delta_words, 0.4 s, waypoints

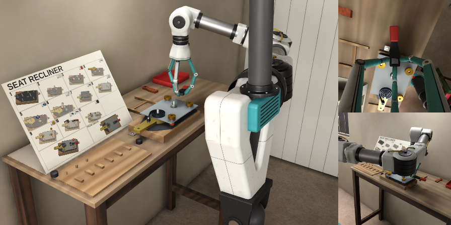R 49 620 1442, 1 100 1, 66 0 -75, 28, tips 0 -22 199, 20 11 199, -13 8 198. Base. Camera 708, 0 44 90, 100 -1 0

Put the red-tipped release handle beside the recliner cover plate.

R left 22 up 13 near 55 tipnear 1 cw 16 close 15t501511497i489487495m499500500 B500500500
